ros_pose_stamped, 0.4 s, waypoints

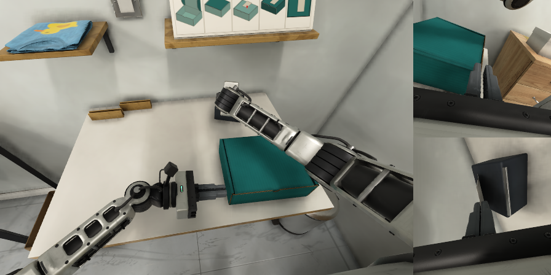R 659 -180 918, 78 -27 -57, -54 18 -82, 0. L 303 -77 890, -1 -99 -14, -99 -1 11, 6. Base. Head -8 50. Camera 116 -11 1347, 64 -9 -77, -14 -99 0
right_pose: {position: {x: 0.6589, y: -0.1800, z: 0.9177}, orientation: {x: -0.517, y: 0.720, z: -0.377, w: 0.268}}
right_gripper: {position: 0.0000}
left_pose: {position: {x: 0.3034, y: -0.0768, z: 0.8901}, orientation: {x: 0.560, y: -0.505, z: 0.435, w: 0.492}}
left_gripper: {position: 0.0062}
base: {forward: 0.0000, left: 0.0000, turn_left: 0.000}
head: {pan: -0.139, tilt: 0.874}

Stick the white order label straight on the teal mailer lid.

right_pose: {position: {x: 0.6599, y: -0.1803, z: 0.9285}, orientation: {x: -0.517, y: 0.720, z: -0.377, w: 0.268}}
left_gripper: {position: 0.0081}
